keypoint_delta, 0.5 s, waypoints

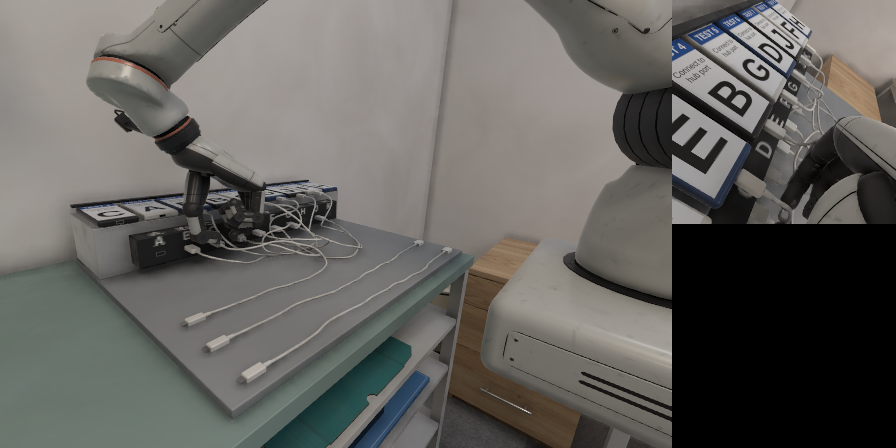R -191 202 560, 0 100 -3, 69 2 73, 4, tips 25 48 155, 25 86 157, 9 62 105, -14 57 94, -30 56 85. Base. Camera 254, 1 27 96, 100 -5 0

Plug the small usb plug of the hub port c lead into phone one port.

R517479482508501503498500499t500500500i500498500m500501500r500500500l500500499 B500500500
